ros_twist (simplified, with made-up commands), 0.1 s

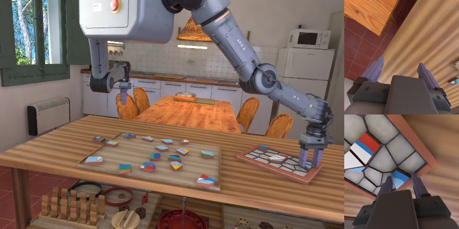R 529 -534 38, 0 0 -100, 78 -63 0, 53. L 389 495 133, 0 0 -100, -57 -82 0, 94. Base. Camera -558 -682 423, 75 62 -23, 65 -76 7

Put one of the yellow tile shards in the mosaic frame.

right_twist: {linear: {x: 0.001, y: 0.000, z: 0.050}, angular: {x: 0.00, y: 0.00, z: 0.00}}
right_gripper: {position: 0.059}
left_twist: {linear: {x: 0.000, y: 0.000, z: 0.000}, angular: {x: 0.00, y: 0.00, z: 0.00}}
left_gripper: {position: 0.094}
cmd_vel: {linear: {x: 0.000, y: 0.000}, angular: {z: 0.00}}
